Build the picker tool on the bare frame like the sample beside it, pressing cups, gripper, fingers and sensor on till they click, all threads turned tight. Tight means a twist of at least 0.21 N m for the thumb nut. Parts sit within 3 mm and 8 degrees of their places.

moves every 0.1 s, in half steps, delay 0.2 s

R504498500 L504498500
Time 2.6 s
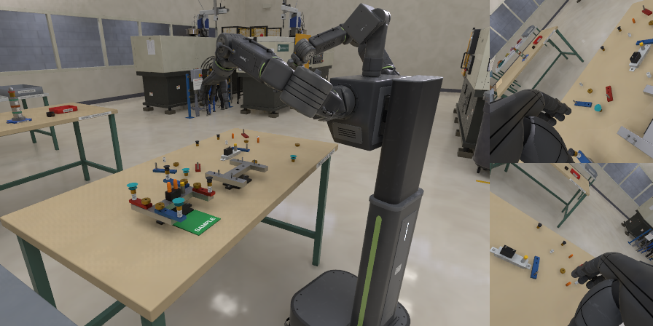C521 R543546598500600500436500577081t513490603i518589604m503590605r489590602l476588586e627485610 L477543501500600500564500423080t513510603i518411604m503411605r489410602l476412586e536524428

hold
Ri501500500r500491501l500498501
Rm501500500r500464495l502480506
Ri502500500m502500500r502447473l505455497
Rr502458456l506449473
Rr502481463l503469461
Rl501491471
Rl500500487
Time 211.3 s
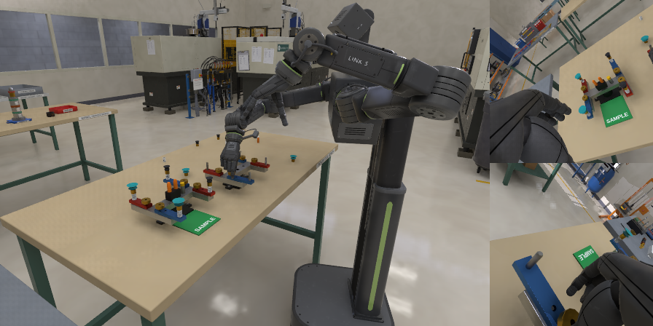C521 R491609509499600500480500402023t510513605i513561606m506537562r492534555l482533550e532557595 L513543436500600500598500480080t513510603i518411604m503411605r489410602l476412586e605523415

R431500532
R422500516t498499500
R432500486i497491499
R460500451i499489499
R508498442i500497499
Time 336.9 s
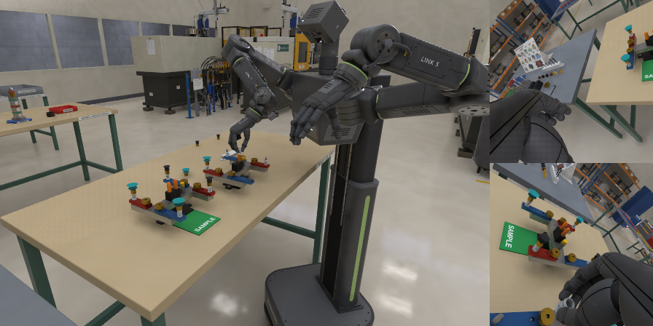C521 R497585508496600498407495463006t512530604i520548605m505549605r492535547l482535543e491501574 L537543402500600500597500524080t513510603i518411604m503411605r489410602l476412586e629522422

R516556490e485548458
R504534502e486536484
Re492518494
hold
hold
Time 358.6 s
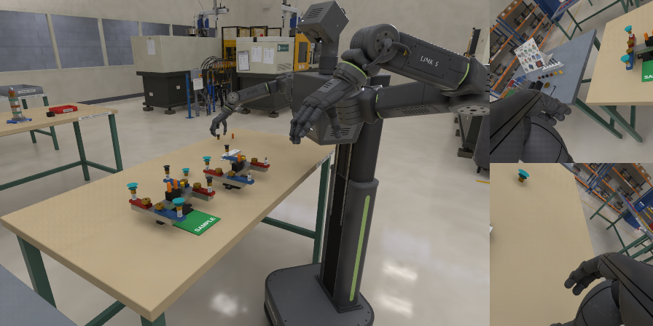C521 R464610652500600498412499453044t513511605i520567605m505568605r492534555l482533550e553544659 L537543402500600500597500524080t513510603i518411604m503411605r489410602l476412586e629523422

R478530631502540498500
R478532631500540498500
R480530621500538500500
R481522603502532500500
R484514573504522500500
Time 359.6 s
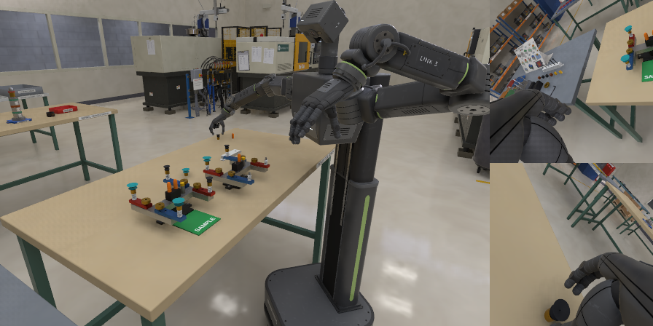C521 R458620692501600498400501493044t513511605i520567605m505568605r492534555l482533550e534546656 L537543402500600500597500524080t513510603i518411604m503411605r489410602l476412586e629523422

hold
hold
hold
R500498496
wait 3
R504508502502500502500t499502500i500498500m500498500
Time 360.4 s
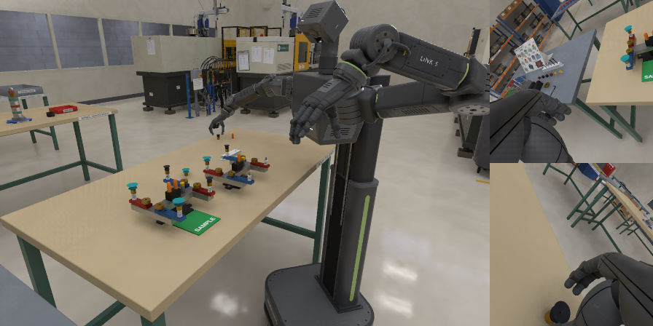C521 R458620692501600498400501493044t513511605i520567605m505568605r492534555l482533550e534546656 L537543402500600500597500524080t513510603i518411604m503411605r489410602l476412586e629523422

R506520504t499505500i500495500m500495500
R506528504i500495500m500495500
R504530502502500500500t500505500i500495500m500495500
R502524502t500505500i500494500m500495500
R502520500t500505500i500494500m500495500
Rt500505500i500494500m500495500
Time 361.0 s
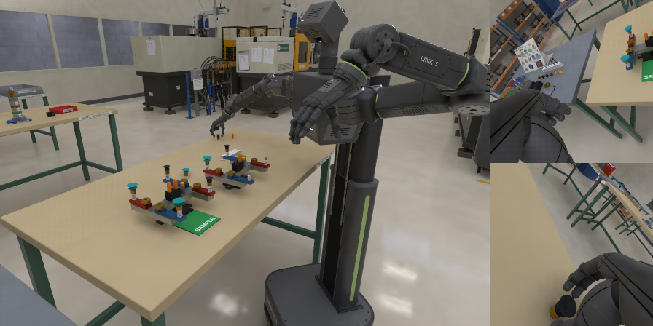C521 R458623692500600499400500493035t512516605i520563606m505563605r492534555l482533550e532546655 L537543402500600500597500524080t513510603i518411604m503411605r489410602l476412586e629523422

Rt500506500i500494500m500495500
R502500500t500506500i500494500m500495500
Rt500505500i500494500m500495500
Rt500506500i500494500m500495500
Rt500506500i500494500m500495500
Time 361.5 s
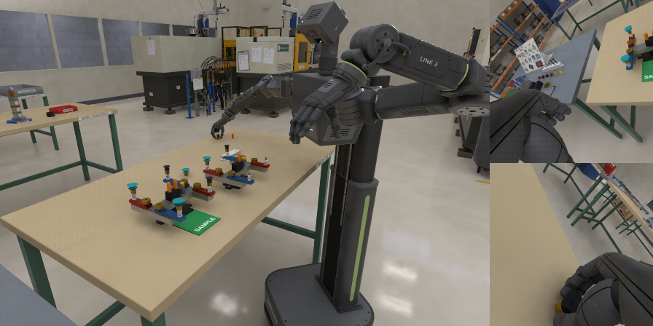C521 R458627692500600500400500493017t513524605i520553606m505555605r492534555l482533550e531547655 L537543402500600500597500524080t513510603i518411604m503411605r489410602l476412586e628523422

Rt500501499i500499499m500495499
Rt501505499i499496499m500499500
Rt501511497i499494498m500498499r500500499
Rt502516495i498492497m500496497r500500497l500500498
Rt502517494i498491497m500494497
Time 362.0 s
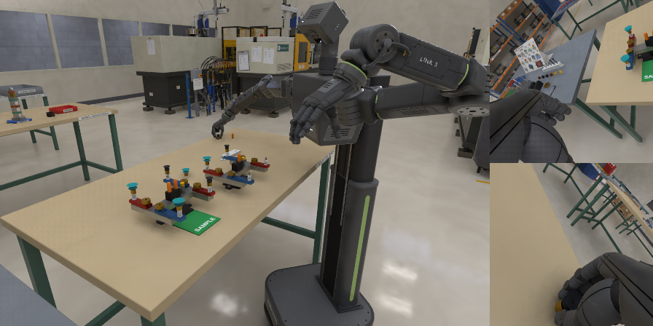C521 R458627692500600500400500493010t512526605i521549606m505549606r492534555l482533550e531547655 L537543402500600500597500524080t513510603i518411604m503411605r489410602l476412586e628523422

R502494498l501500498
R502466496i498490497r500500498l501501498
R506436488500494502500t502514495m500493497r500500498e551482516 Le500500502
R521422457500476502500
R538426423502454500500t503515495r500500498l500500498
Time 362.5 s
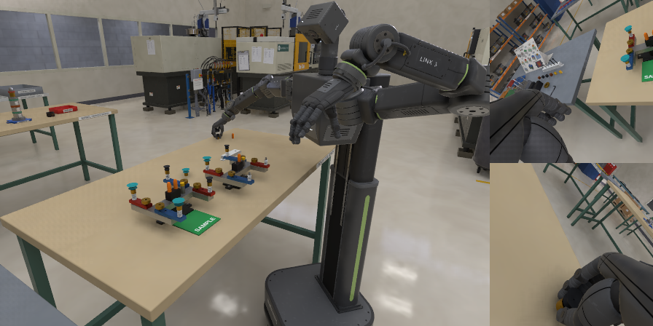C521 R458626692500600500400500493007t512529605i521549606m505550605r492534552l482534547e532547655 L537543402500600500597500524080t513510603i518411604m503411605r489410602l476412586e628523422

R549442390500438500500
R554460372500428500500
R556476364498424500500r500501498l500500498
R558482362498422498500
R558484362498422498500
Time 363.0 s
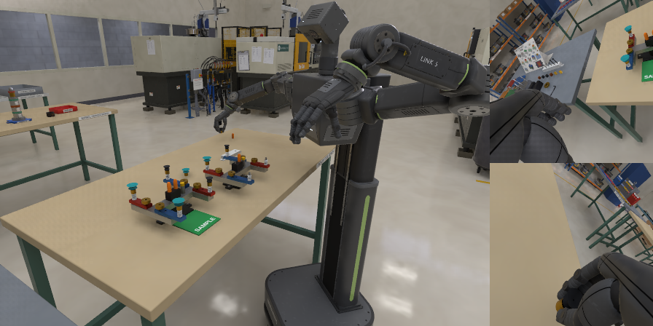C521 R464613679500600501405500469007t512529605i521548606m506550605r492534550l482534545e548542659 L537543402500600500597500524080t513510603i518411604m503411605r489410602l476412586e628523422

R558486362498422498500
R558486362496424498500t504515495r500501499l500501500
R558486362496424498500
R558486362496422496500
R558486362496422496500
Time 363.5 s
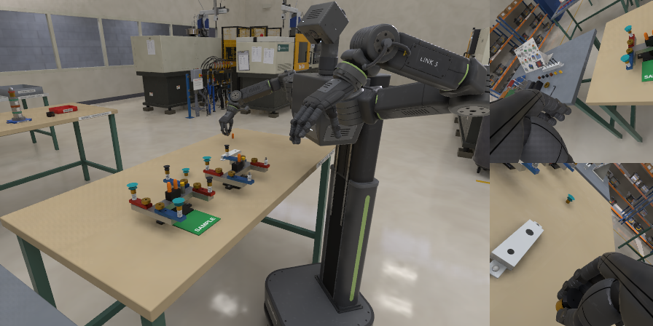C521 R477609648500600501439501420007t512529605i521548606m506549605r492535548l482534543e557540659 L537543402500600500597500524080t513510603i518411604m503411605r489410602l476412586e628523422

R560488362496422496500
R560486362496422498500e472510501
R560486362496422498500
R558486362496424498500
R558486362496424496500
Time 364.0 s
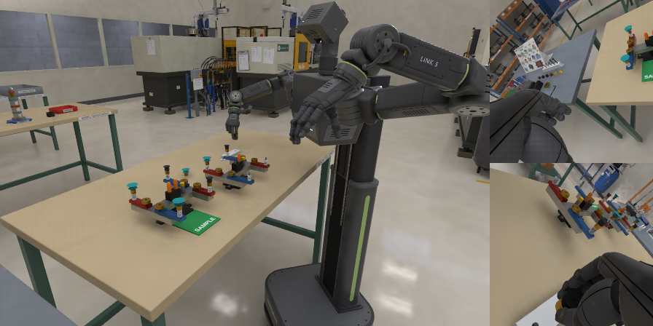C521 R488606620501600501490501400008t513528605i522548606m506549605r492536547l482535543e555539659 L537543402500600500597500524080t513510603i518411604m503411605r489410602l476412586e628523422

R558486362496424496500
R560486364496422496500
R560486364494422496500i497490496r499501499
R560486364494422496500
R560484364496424496500
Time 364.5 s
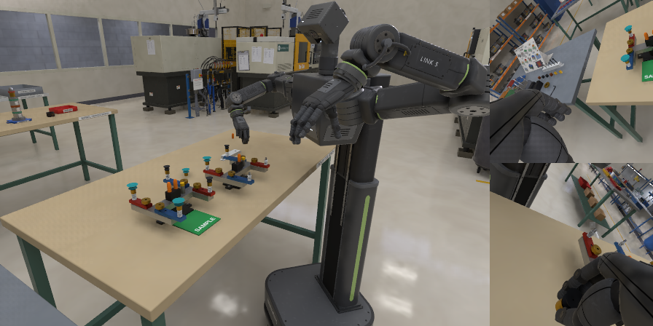C521 R500603592502600501543500410008t513528605i522548606m506549605r492536547l482535543e540542658 L537543402500600500597500524080t513510603i518411604m503411605r489410602l476412586e628523422

R560484364496424498500e339522407
R560484364496424498500e336516385
R562484364494422496500e337504355
R562486368496424496500e349488333
R554488386496434496500e379472338
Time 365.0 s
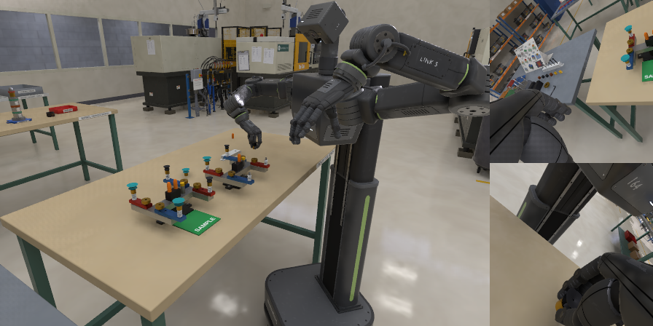C521 R511600564502600500584498446007t513528605i521548606m506549605r491536547l482535543e509547643 L537543402500600500597500524080t513510603i518411604m503411605r489410602l476412586e628523422

R543490413498450498500e416472365
R528494449498470498500
R515496478
hold
hold
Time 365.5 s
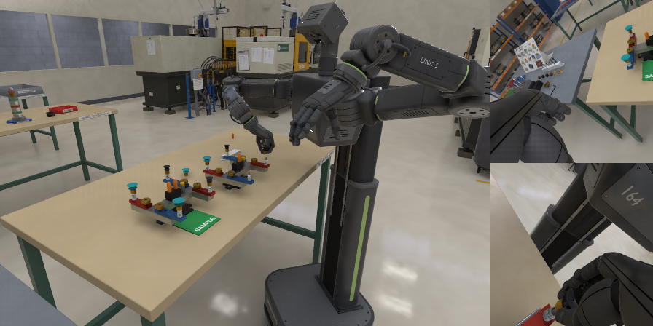C521 R520598541504600500599496486007t513528605i521548606m506549605r491536547l482535543e486543614 L537543401500600500597500524080t513510603i518411604m503411605r489410602l476412586e628524422

hold
hold
hold
hold
R502500506
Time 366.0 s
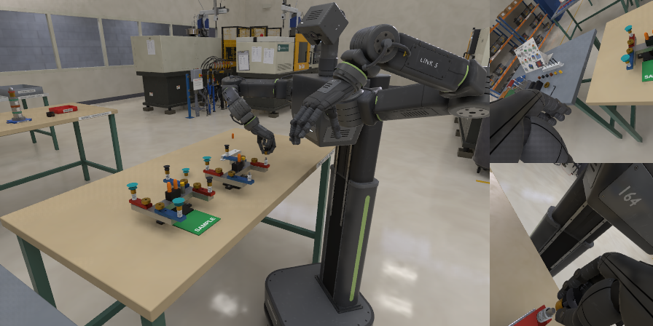C521 R521598540504600500599496488007t513528605i521548606m506549605r491536547l482535543e485543612 L537543402500600500597500524080t513510603i518411604m503411605r489410602l476412586e628524422

hold
hold
Rt504516495m499494498
hold
hold
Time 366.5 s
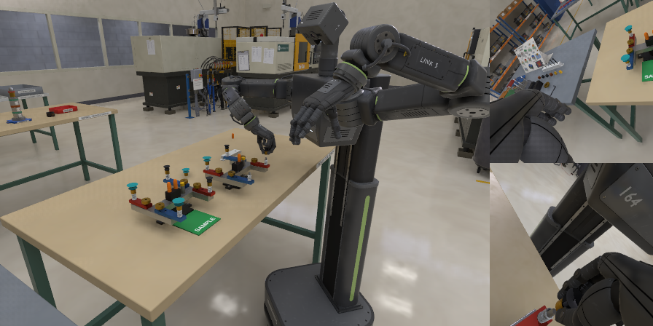C521 R521598541504600500599496488007t513528605i521548606m506549605r491536547l482535543e485543613 L537543402500600500597500524080t513510603i518411604m503411605r489410602l476412586e628524422

R500502502
R500506502500498500500
R500512502502498500500
R500514502
R500514502502500500500
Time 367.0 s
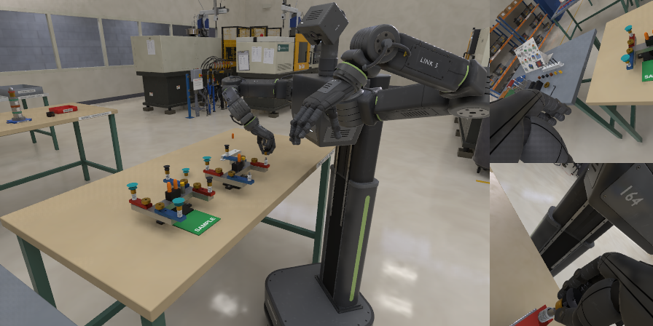C521 R521599541504600500599496488007t514528605i521548606m505548605r491536547l482535543e485544613 L537543402500600500597500524080t513510603i518411604m503411605r489410602l476412586e628524422

R500514502
R502514502
R502514502
R502514502t502515495i496489496m500495498
hold
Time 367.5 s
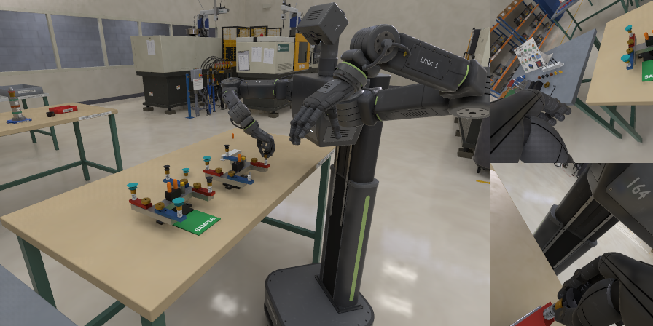C521 R521602541505600501599495489007t514528605i521548606m505548605r491536547l482535543e485545612 L537543402500600500597500524080t513510603i518411604m503411605r489410602l476412586e628524422

R502506502
hold
hold
Rt501514496i499489496m500496498
Rt500506498i500495498m500498499
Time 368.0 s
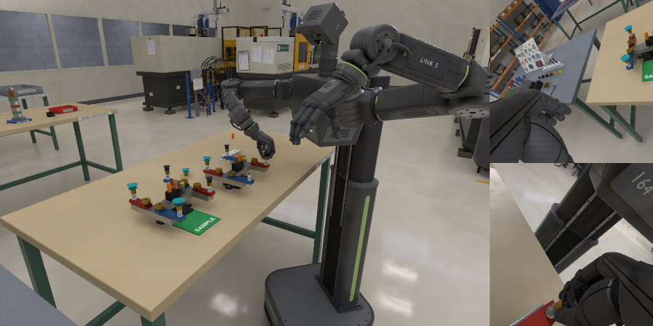C521 R521604541505600501599496488008t514528605i520549606m505548605r491536547l482535543e485547611 L537543402500600500597500524080t513510603i518411604m503411605r489410602l476412586e628524422

Rt500499500i499500500m500501500
Ri499502500
Rt501499500i499502500m500502500
Rt501498500i499502500m500502500
Rt500496500i499504500m500504500
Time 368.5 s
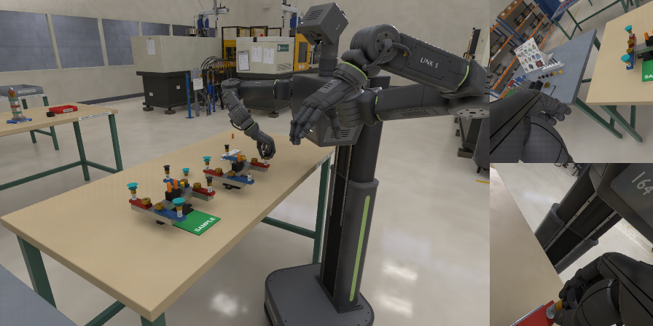C521 R521604541505600501599496489011t513526605i520551606m505550606r491536547l482535543e485547611 L537543402500600500597500524080t513510603i518411604m503411605r489410602l476412586e628524422

Rt499492499i500510499m500509500r500499503l501498502
Rt499488499i500513499m500513500l500499502
Ri501511499m500511499r500498506l500499505
Rm500506500r500500503l500499504
Rr500500503l500500503
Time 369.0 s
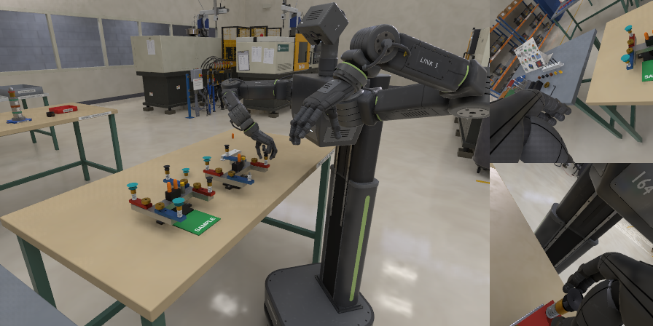C521 R521604541505600501599496489033t513516604i519562606m505562605r491535549l482534545e485547611 L537543402500600500597500524080t513510603i518411604m503411605r489410602l476412586e628524422

hold
R502484504500500502500r500500502l501500501
R502464504498500506500i500499500
R506454504498500508500
R508454502498500508500r500499501l500500501
R518468499
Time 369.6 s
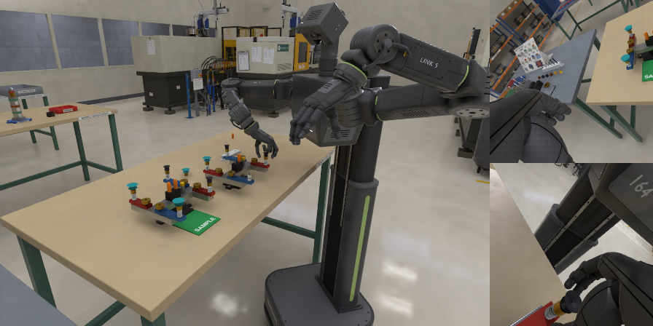C521 R521601541504600501599497489040t513513604i520566605m505565605r491535554l482533549e485545612 L537543402500600500597500524080t513510603i518411604m503411605r489410602l476412586e628524422

R526482497
R534496495e493494482
R538502495e492494484
R532504497
hold
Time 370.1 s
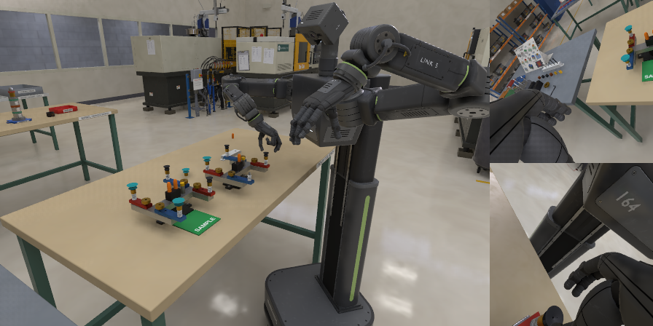C521 R524595540500600500599500489040t513513604i520565605m505565605r491534555l482533550e484542611 L537543402500600500597500524080t513510603i518411604m503411605r489410602l476412586e628524422

hold
hold
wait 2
R502506502
R502512502
R500516502
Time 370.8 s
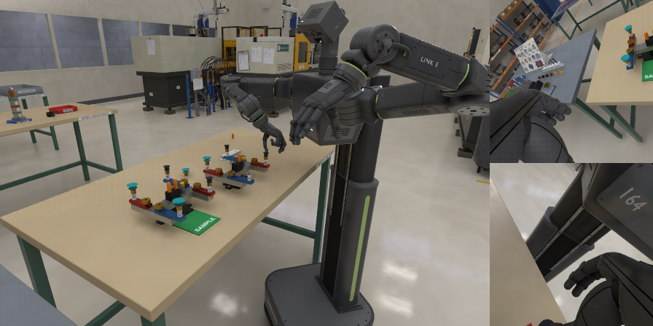C521 R528596539500600500599500489040t513513604i520565605m505565605r491534555l482533550e484541609 L537543402500600500597500524080t513510603i518411604m503411605r489410602l476412586e629523422

R500518502
R500520504
Rt499501501
hold
hold
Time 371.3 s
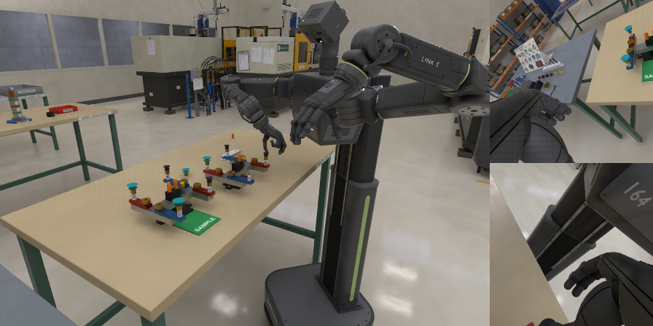C521 R528597539499600500599501489040t513512604i520565605m505565605r491534555l482533550e484542608 L538543402500600500597500524080t513510603i518411604m503411605r489410602l476412586e629523422

hold
R498488502498500496500t500496501i500505500m500505500
R494476502498502496500t500493501i500506500m500506500
R470472507498510496500t500492501
R444478512500518498500t500497500
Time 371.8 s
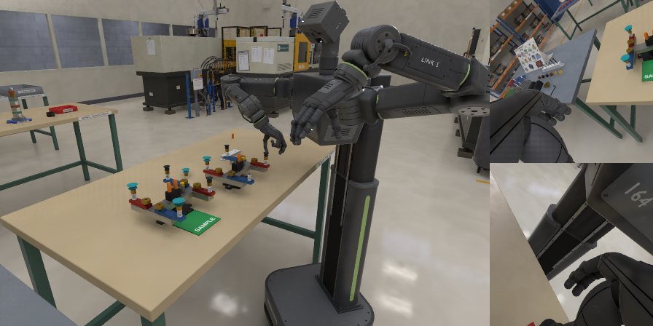C521 R528597540498600501599502489041t512513604i520566605m505566606r491534555l482533550e484542608 L538543402500600500597500524080t513510603i518411604m503411605r489410602l476412586e629523422

R412488517500530498500
R391496519500536498500e528498557
R375500520500540498500e528496551
R369502522500542500500e523498541
R369502522500542500500e519490531
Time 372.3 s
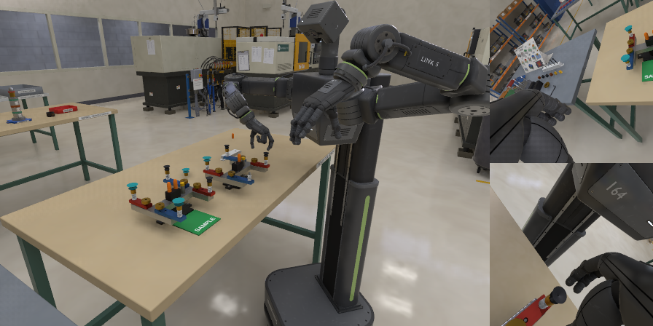C521 R513593542501600500596499472052t512507605i520571605m505571605r491534555l482533550e487541617 L537543402500600500597500524080t513510603i518411604m503411605r489410602l476412586e629523422

R369500522500544502500e515482524
R371500522500544502500e506480508
R369500520500544502500
R369500520500542502500
R369500520500542502500
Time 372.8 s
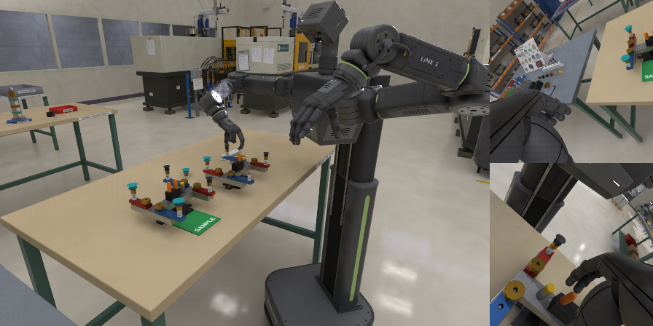C521 R485594546502600500583499444052t512507605i520571605m505571605r491534555l482533550e491539624 L537543402500600500597500524080t513510603i518411604m503411605r489410602l476412586e629523422

R369500520500542502500
R369502520500544502500e485502474
R369502520500544502500e479504465
R371506520502542502500e477506457
R380528518502538502500e474518449
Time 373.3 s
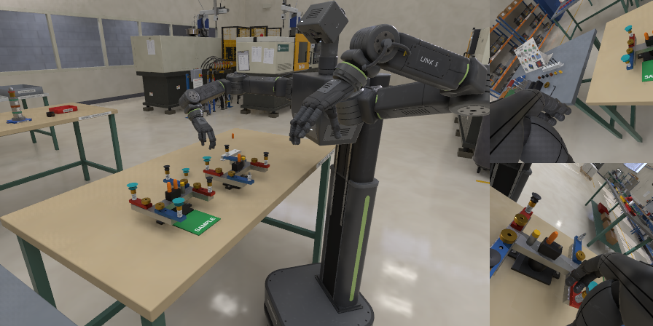C521 R458594550502600499562498421052t512506605i520571605m505571605r491534555l482533550e490540621 L537543402500600500597500524080t513510603i518411604m503411605r489410602l476412586e629523422

R398556515502534500500e478528447
R432590510500524502500
R464608505
R488606502
R498586500
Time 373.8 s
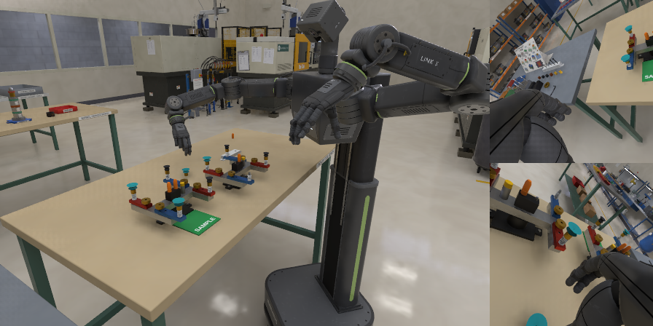C521 R437602553503600499542498409052t512506605i520571605m505571605r491534555l482533550e485544612 L537543402500600500597500524080t513510603i518411604m503411605r489410602l476412586e629522423

R502552500
R502526500
hold
hold
hold
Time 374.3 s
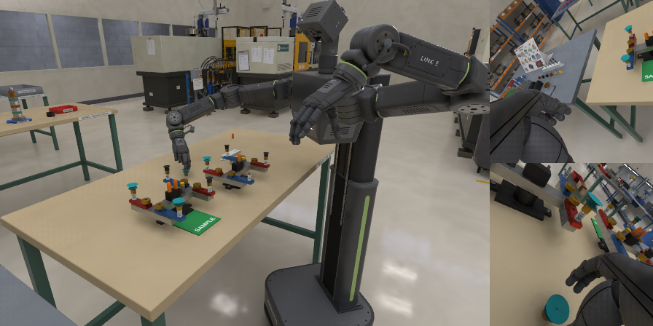C521 R435618553502600499540499408052t512506605i520571605m505571605r491534555l482533550e484553608 L537543402500600500597500524080t513510603i518411604m503411605r489410602l476412586e629522423

R504512500t500502500i500497500m500497500e500514500 Le492514494
R504524500502500502500t500504500i500495500m500495500
R504536500i500495500m500495500
R502536500t500503500i500495500m500495500
R502532502500500502500t500503500i500495500m500495500
R502524502t500503500i500495500m500495500
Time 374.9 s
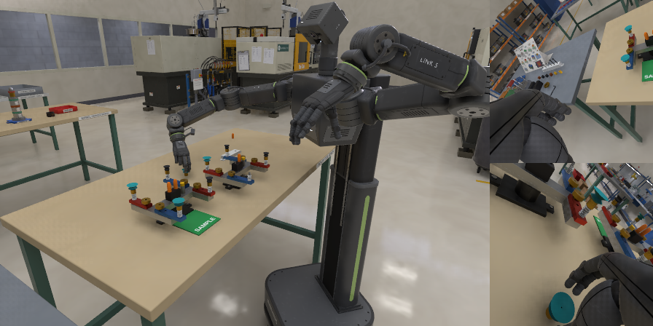C521 R435622553501600500540500408045t513509605i520567605m505567606r491534555l482533550e484555607 L537543402500600500597500524080t513510603i518411604m503411605r489410602l476412586e628524422

Rt500504500i500495500m500495500
Rt500505500i500495500m500495500
Rt500505500i500495500m500494500
Rt500505500i500495500m500494500
Rt500506500i500495500m500494500
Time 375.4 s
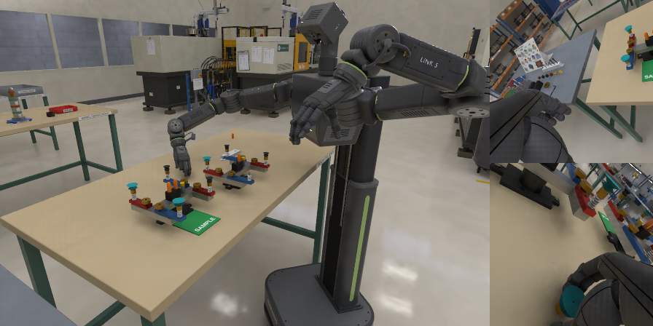C521 R436627553500600500540500408034t513514605i520560605m505560606r491534555l482533550e485558606 L537543402500600500597500524080t513510603i518411604m503411605r489410602l476412586e628524422

Rt500506500i500495500m500494500
Rt500506500i500495500m500494500
Rt500506500i500495500m500494500
Ri500495500m500494500
Rt500504499i500499500m500498499
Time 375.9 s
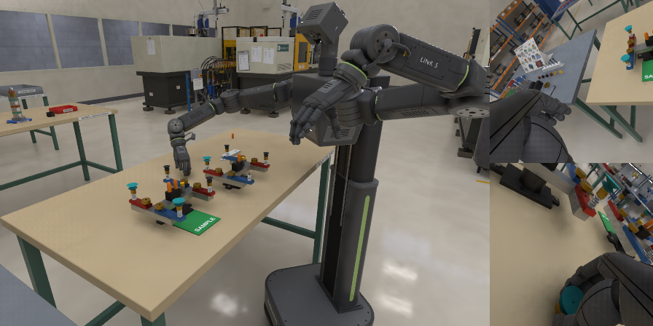C521 R436627553500600500540500408016t513522605i520552605m505550606r491534555l482533550e485558606 L537543402500600500597500524080t513510603i518411604m503411605r489410602l476412586e628524422

R504488492t501509497i499497498m500497497l501500499
R507466478t501515496i498495498m500495497r500500497l501500498
R516448451t501515495i498493497m500493496
R525446419l500500498e489470482
R533450393498500498500t501513496i499493498r500500498l500500498e485474462
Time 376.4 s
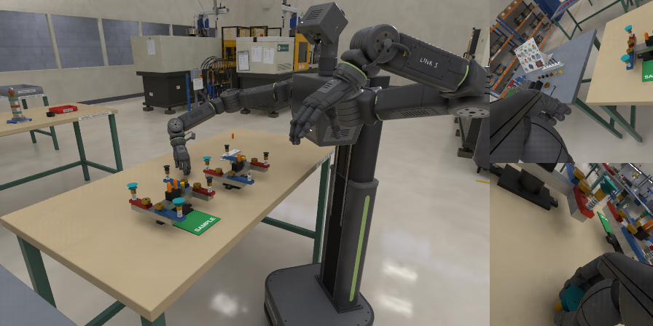C521 R436625552500600500540500408010t513526604i520550605m505548605r491534554l482533549e484557606 L537543402500600500597500524080t513510603i518411604m503411605r489410602l476412586e628524422

R536458379r500500498e484478450
R540462377r500500498l501500498e486482446
R542462377e486484440
R556462386496500500500r500500498l500501498e488480452
R577462402
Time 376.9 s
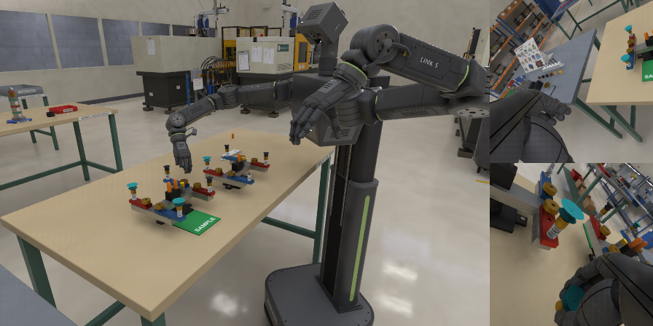C521 R442615531501600500540499408009t513526604i520549605m506547605r492534551l482533546e482552600 L537543402500600500597500524080t513510603i518411604m503411605r489410602l476412586e628524422

R598466423
R614468444496500498500r500501498l500501498
R627470462e501464518
R631470472
R635474476
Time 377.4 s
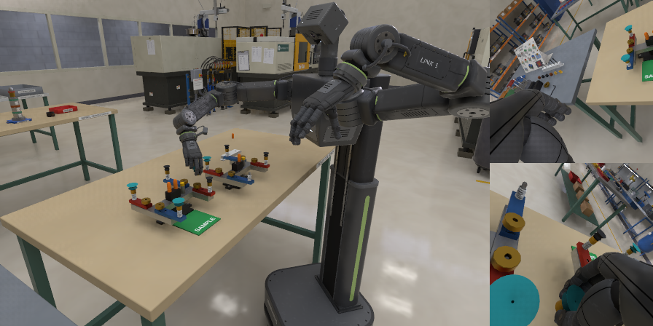C521 R455608511500600499540499408009t513526604i520549605m506547605r492534549l482534544e480547594 L537543402500600500597500524080t513510603i518411604m503411605r489410602l476412586e628524422

R635474478498500498500r500501500
R633474478e502448488
R633472480
R623476482498500498500
R604478485
